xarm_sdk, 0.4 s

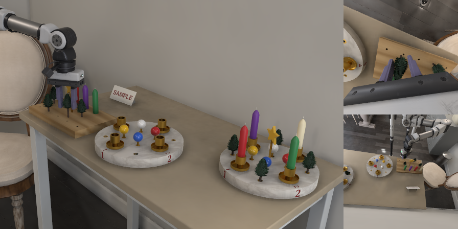R 571 -39 90, 1 -1 -100, -42 91 -1, 36. Base. Camera -251 -1058 575, 76 54 -37, 59 -80 5
arm.set_servo_cartesian([571.3, -38.7, 90.1, -179.5, 0.2, -155.0])
arm.set_gripper_position(281)
base.move(0.0, 0.0, 0.0)

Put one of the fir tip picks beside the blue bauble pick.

arm.set_servo_cartesian([562.8, -130.7, 114.0, -179.5, 0.1, -155.0])
arm.set_gripper_position(4)
